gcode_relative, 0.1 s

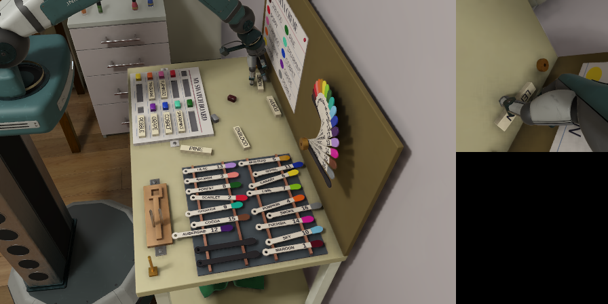R 701 236 831, 37 -45 -82, 25 89 -37, 0, tips 62 42 115, 22 62 125, 5 40 64. Base. Camera 444 -781 1633, 9 66 -75, 99 -12 2

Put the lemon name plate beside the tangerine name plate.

G91 G1 X-3.3 Y-0.9 Z0.2
